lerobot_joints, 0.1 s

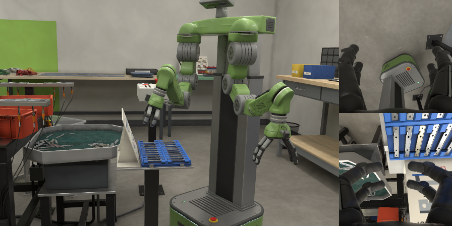R joints -36 -3 50 81 91 158 76, 484 2 176, 31 -16 -94, 49 87 1, 40, tips 19 -28 132, 18 28 131, -18 28 131, -18 -28 130. L joints 64 -24 74 63 61 -148 142, 245 540 114, 0 0 -100, 83 -56 0, 126, tips 18 74 147, 18 -74 147, -18 -74 147, -18 74 147. Torso joints 535. Base. Camera 1295 1261 514, -59 -79 -18, -80 59 2
{"right_j1.pos": -36.3, "right_j2.pos": -2.9, "right_j3.pos": 49.5, "right_j4.pos": 80.5, "right_j5.pos": 91.0, "right_j6.pos": 157.8, "right_j7.pos": 76.2, "right_grip.pos": 32, "right_thumb_x.pos": 18.7, "right_thumb_y.pos": -28.3, "right_thumb_z.pos": 131.5, "right_index_x.pos": 18.4, "right_index_y.pos": 27.6, "right_index_z.pos": 130.7, "right_middle_x.pos": -18.4, "right_middle_y.pos": 27.5, "right_middle_z.pos": 130.7, "right_ring_x.pos": -18.4, "right_ring_y.pos": -27.8, "right_ring_z.pos": 130.3, "left_j1.pos": 64.4, "left_j2.pos": -24.0, "left_j3.pos": 74.0, "left_j4.pos": 62.9, "left_j5.pos": 60.6, "left_j6.pos": -148.4, "left_j7.pos": 142.1, "left_grip.pos": 100, "left_thumb_x.pos": 18.4, "left_thumb_y.pos": 74.0, "left_thumb_z.pos": 146.6, "left_index_x.pos": 18.4, "left_index_y.pos": -74.1, "left_index_z.pos": 146.5, "left_middle_x.pos": -18.4, "left_middle_y.pos": -74.1, "left_middle_z.pos": 146.5, "left_ring_x.pos": -18.4, "left_ring_y.pos": 74.1, "left_ring_z.pos": 146.5, "t1.pos": 535.3, "forward.pos": 0.0, "left.pos": 0.0, "turn_left.pos": 0.0}

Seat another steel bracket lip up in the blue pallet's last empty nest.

{"right_j1.pos": -38.7, "right_j2.pos": -15.1, "right_j3.pos": 74.6, "right_j4.pos": 68.6, "right_j5.pos": 83.0, "right_j6.pos": 165.6, "right_j7.pos": 70.6, "right_grip.pos": 32, "right_thumb_x.pos": 18.6, "right_thumb_y.pos": -28.4, "right_thumb_z.pos": 130.5, "right_index_x.pos": 18.4, "right_index_y.pos": 27.3, "right_index_z.pos": 130.6, "right_middle_x.pos": -18.4, "right_middle_y.pos": 28.1, "right_middle_z.pos": 130.8, "right_ring_x.pos": -18.4, "right_ring_y.pos": -27.4, "right_ring_z.pos": 130.2, "left_j1.pos": 64.4, "left_j2.pos": -24.1, "left_j3.pos": 74.1, "left_j4.pos": 63.0, "left_j5.pos": 60.6, "left_j6.pos": -148.4, "left_j7.pos": 142.1, "left_grip.pos": 100, "left_thumb_x.pos": 18.4, "left_thumb_y.pos": 74.0, "left_thumb_z.pos": 146.6, "left_index_x.pos": 18.4, "left_index_y.pos": -74.1, "left_index_z.pos": 146.5, "left_middle_x.pos": -18.4, "left_middle_y.pos": -74.1, "left_middle_z.pos": 146.5, "left_ring_x.pos": -18.4, "left_ring_y.pos": 74.1, "left_ring_z.pos": 146.5, "t1.pos": 535.2, "forward.pos": 0.0, "left.pos": 0.0, "turn_left.pos": 0.0}
